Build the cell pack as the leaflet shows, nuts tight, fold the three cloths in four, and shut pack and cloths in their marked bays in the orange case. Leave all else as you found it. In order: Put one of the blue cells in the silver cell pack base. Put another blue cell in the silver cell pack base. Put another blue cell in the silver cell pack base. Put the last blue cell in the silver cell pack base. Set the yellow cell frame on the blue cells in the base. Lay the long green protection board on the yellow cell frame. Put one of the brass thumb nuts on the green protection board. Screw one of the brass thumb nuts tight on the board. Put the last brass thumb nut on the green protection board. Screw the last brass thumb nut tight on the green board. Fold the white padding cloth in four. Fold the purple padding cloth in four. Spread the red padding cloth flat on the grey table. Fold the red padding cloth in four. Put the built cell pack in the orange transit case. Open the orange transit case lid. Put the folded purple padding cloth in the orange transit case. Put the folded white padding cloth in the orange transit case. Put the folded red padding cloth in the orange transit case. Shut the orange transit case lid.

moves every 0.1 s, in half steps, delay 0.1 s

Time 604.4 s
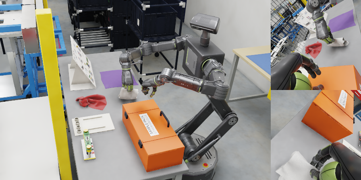C534 R496792685495598520523520405000t516542623i524558625m506556624r490543556l478542551e526752763 L528758624494600505576508435021t515471625i523435626m506435625r490460566l478461559e619722584

R507508488504500501500
R507514483507500502500
R508516479509500503500
R508518477509500503500
R508518477509500502500
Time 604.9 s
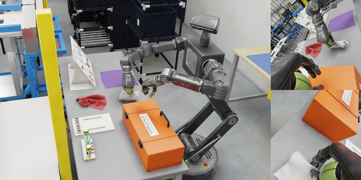C534 R497795681494596526523527406000t516542623i524558625m506556624r490543556l478542551e527752757 L528758624494600505576508435021t515471625i523435626m506435625r490460566l478461559e619722584

R508518479509500502500
R509520481507500504500
R507522481507500504500
R507522481507500502500
R509522481504500501500e509494466
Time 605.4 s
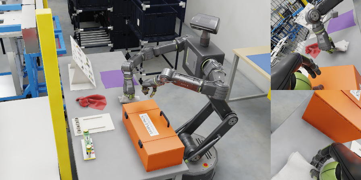C534 R499802675492594534522535409000t516542623i524558625m506556624r490543556l478542551e529752747 L528758624494600505576508435021t515471625i523435626m506435625r490460566l478461559e619722584

R507524483505500503500e507488469
R506522484505500503500e510492465
R507520483504500501500e514498462
R508518485504500501500
R505512490
